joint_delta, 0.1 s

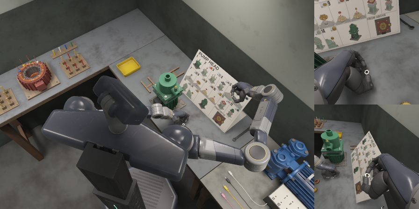R joints 80 98 -92 72 -41 73 149, 471 -389 317, -19 39 -90, 90 43 0, 3, tips 18 34 106, 18 57 108, 6 45 63, -10 43 56, -22 41 51. L joints 6 28 -71 78 21 -44 48, 403 -173 11, -19 -40 -90, -90 44 0, 13, tips 17 -27 106, 18 -66 108, 6 -44 74, -10 -40 66, -21 -39 60. Torso joints 573. Base. Camera -329 -306 1466, 48 19 -86, 33 -94 -3

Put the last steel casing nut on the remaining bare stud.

R500500500500500500500497t500508495i502489493m500499501r500500500l500500500 L499493499482500521493493t500495500i500505500m500500499r500500500l500500500 B500500500
